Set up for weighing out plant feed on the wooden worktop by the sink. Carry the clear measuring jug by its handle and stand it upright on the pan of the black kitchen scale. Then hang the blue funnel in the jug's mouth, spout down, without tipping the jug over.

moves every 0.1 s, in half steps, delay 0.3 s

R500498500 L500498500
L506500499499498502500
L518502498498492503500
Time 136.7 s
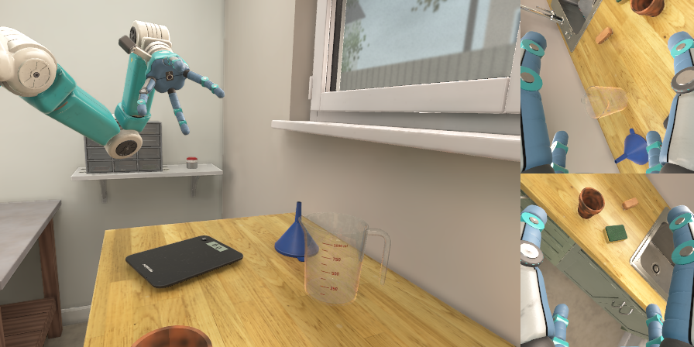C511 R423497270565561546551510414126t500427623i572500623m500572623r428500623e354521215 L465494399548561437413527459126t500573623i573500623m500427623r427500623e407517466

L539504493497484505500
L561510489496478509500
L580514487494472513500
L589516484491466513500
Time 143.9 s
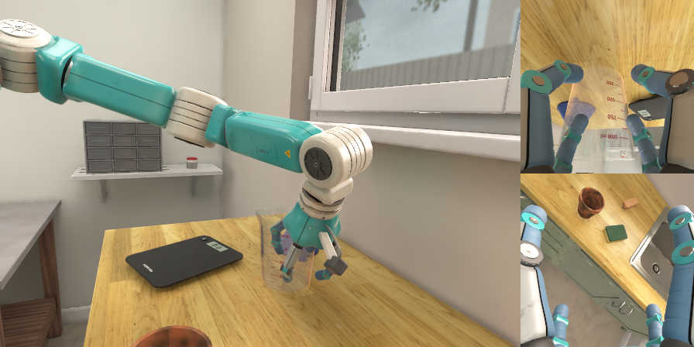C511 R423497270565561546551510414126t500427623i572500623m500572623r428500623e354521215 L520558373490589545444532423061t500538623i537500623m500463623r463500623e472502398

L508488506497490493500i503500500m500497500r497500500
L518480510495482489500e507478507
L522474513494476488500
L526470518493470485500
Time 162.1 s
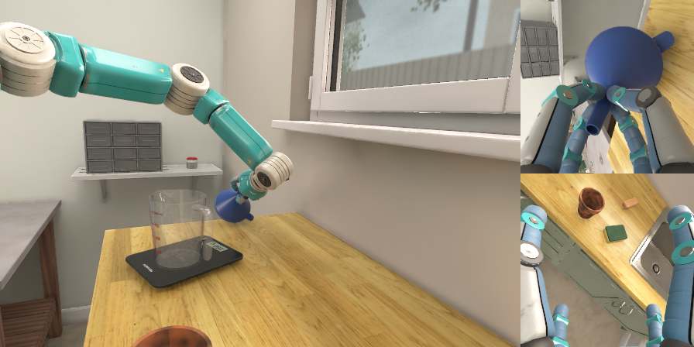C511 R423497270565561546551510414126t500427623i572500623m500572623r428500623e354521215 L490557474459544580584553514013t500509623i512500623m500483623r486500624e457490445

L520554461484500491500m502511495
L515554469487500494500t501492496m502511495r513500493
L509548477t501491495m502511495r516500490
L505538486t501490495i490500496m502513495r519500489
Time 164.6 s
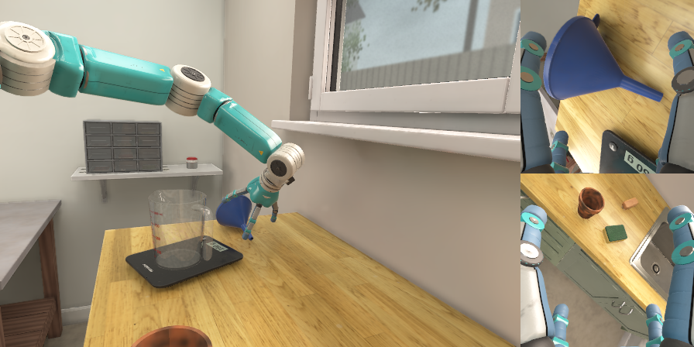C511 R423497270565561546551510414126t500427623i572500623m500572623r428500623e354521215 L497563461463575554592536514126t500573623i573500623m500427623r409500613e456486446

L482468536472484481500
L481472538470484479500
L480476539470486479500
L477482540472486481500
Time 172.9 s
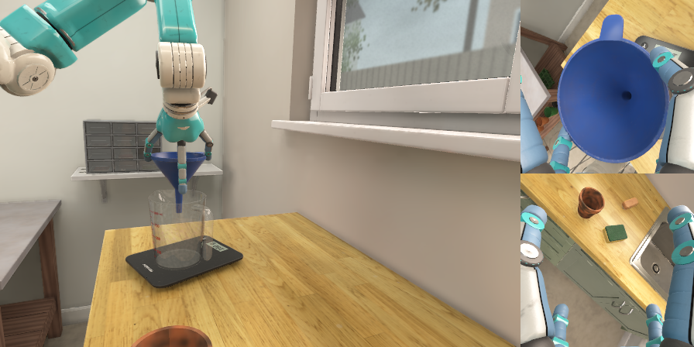C511 R423497270565561546551510414126t500427623i572500623m500572623r428500623e354521215 L460524413483575564596498527105t500557626i596500608m500438626r405500610e447431424

L500516500e509520504
Le504510505
hold
L497498500
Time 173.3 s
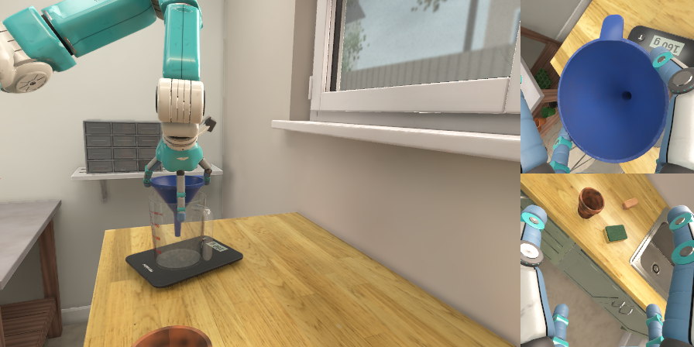C511 R423497270565561546551510414126t500427623i572500623m500572623r428500623e354521215 L460536413483575564596499527105t500557626i596500608m500438626r405500610e454441423

L497498500
hold
L499500502
L499506502
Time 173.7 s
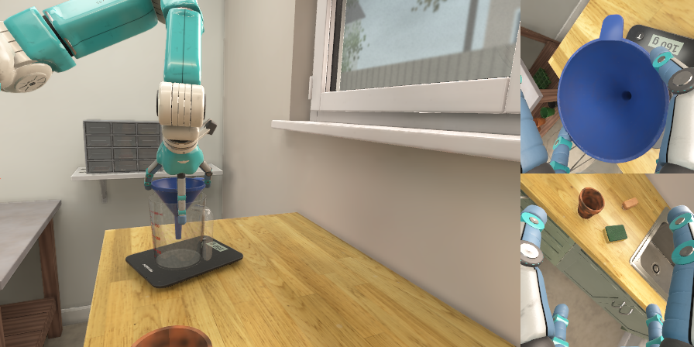C511 R423497270565561546551510414126t500427623i572500623m500572623r428500623e354521215 L460537413483575564596499527105t500557626i596500608m500438626r405500610e455441423

L500508500
L500508500
L500508500
L499508502
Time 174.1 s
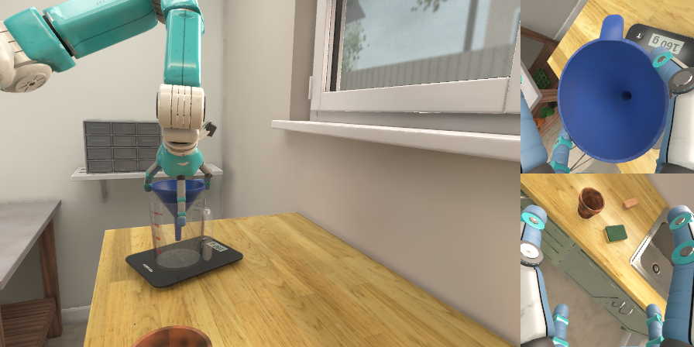C511 R423497270565561546551510414126t500427623i572500623m500572623r428500623e354521215 L460538413483575564596499527105t500557626i596500608m500438626r405500610e455442423

L497508500
L497508500
L500508500
L500508500
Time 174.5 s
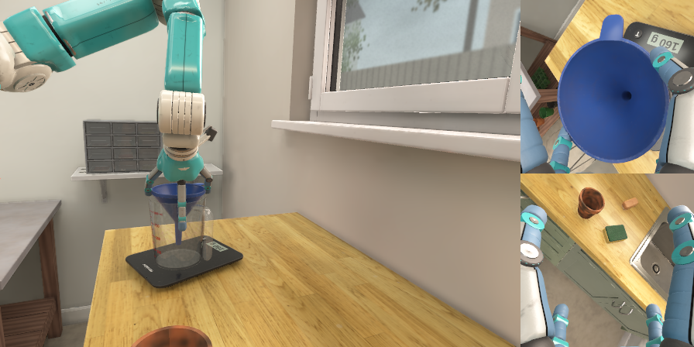C511 R423497270565561546551510414126t500427623i572500623m500572623r428500623e354521215 L460540413483575564596499527105t500557626i596500608m500438626r405500610e456442421

L499496502
L499496502
hold
hold
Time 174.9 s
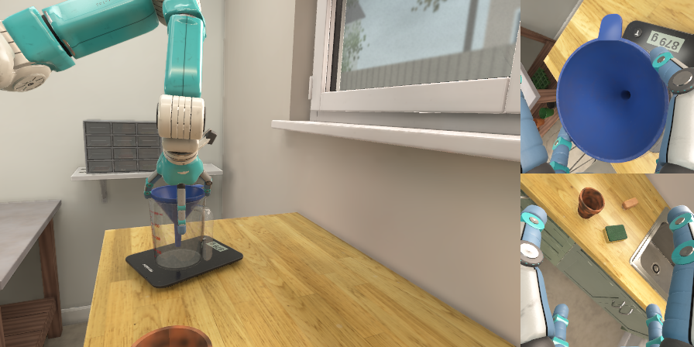C511 R423497270565561546551510414126t500427623i572500623m500572623r428500623e354521215 L460541413483575564596499527105t500557626i596500608m500438625r405500610e457443420

hold
hold
Lt500493501m500510502r499500499
L500496500t500498500m500503500
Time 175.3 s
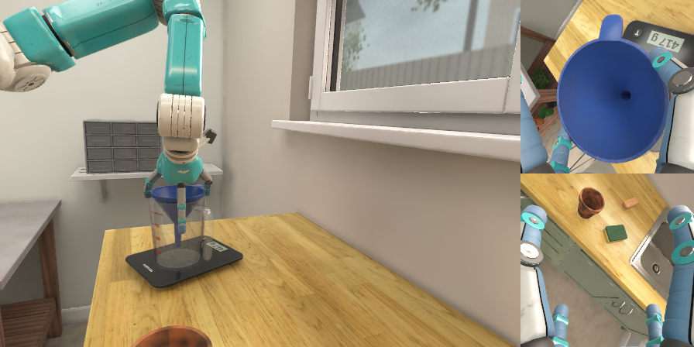C511 R423497270565561546551510414126t500427623i572500623m500572623r428500623e354521215 L460541413483575564596499527105t500556626i596500608m500438625r405500610e457443421

L500494500t500501500m500499500r499500500
L499490502t500502500m500498500
L497476500t500503500m500497501
L498458496t500505500r499500500
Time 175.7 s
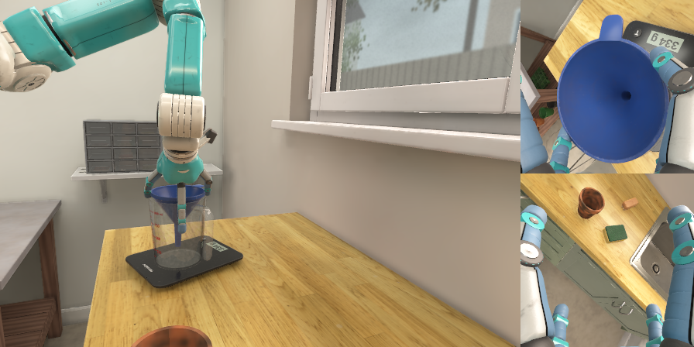C511 R423497270565561546551510414126t500427623i572500623m500572623r428500623e354521215 L460541413483575564596499527107t500557626i596500608m500437625r405500610e456443421

L499438494t500511498m500496499
L500424493t500511498m500496499r499500499
L500422493t500508498m500495498
L500428493t500504498e475486529
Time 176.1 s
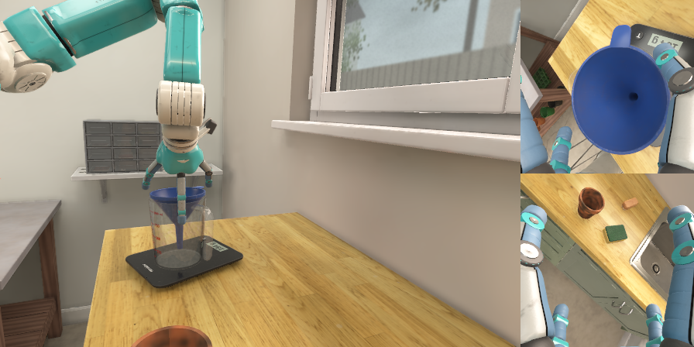C511 R423497270565561546551510414126t500427623i572500623m500572623r428500623e354521215 L460535412483575564596499527115t500562626i596500608m500433626r404500609e454441423

L500446493t500502499m500497499r497500497e483494520
L501466496r498500498
L501482498
hold
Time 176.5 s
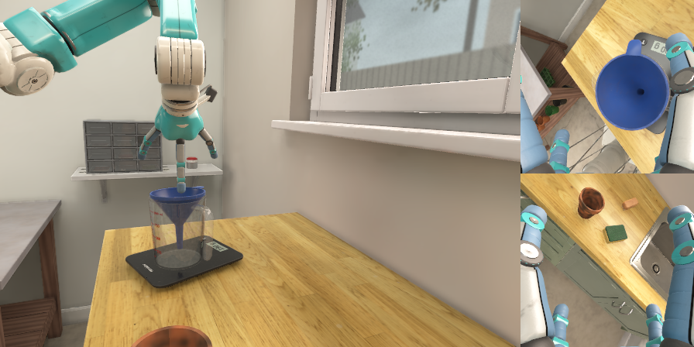C511 R423497270565561546551510414126t500427623i572500623m500572623r428500623e354521215 L461519411483575564596499527126t500571624i596500608m500429624r407500611e448436430

Lr498500498
hold
Lr498500498
Lr498500498
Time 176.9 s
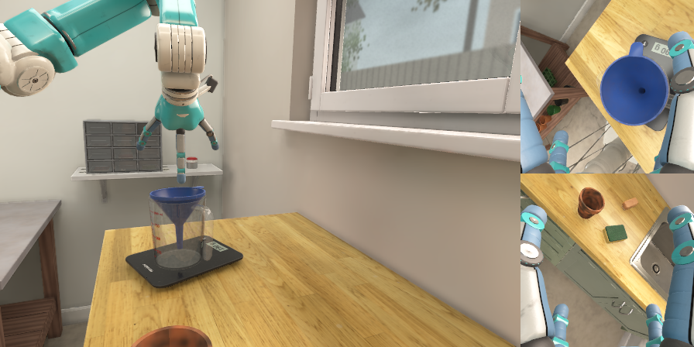C511 R423497270565561546551510414126t500427623i572500623m500572623r428500623e354521215 L461516410483575564596499527126t500573623i596500608m500427624r407500612e447435432

Lr496500496
hold
hold
hold
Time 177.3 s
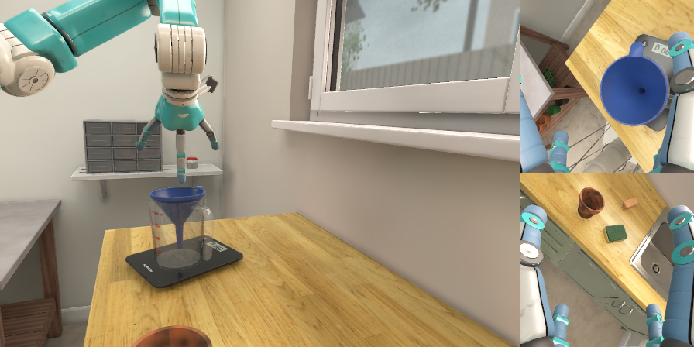C511 R423497270565561546551510414126t500427623i572500623m500572623r428500623e354521215 L461516410483575564596499527126t500573623i596500608m500427624r409500613e447435432

hold
hold
hold
hold
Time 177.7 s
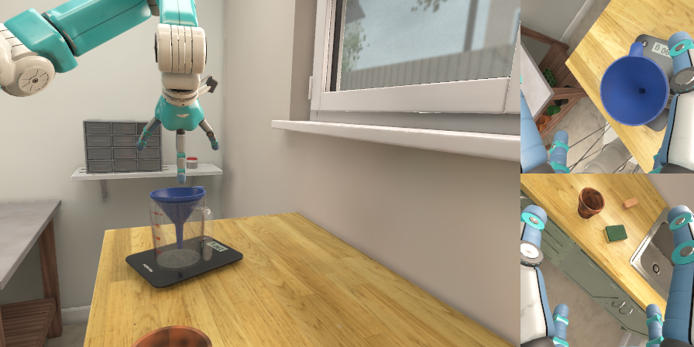C511 R423497270565561546551510414126t500427623i572500623m500572623r428500623e354521215 L461516410483575564596499527126t500573623i596500608m500427624r408500612e447435432

done
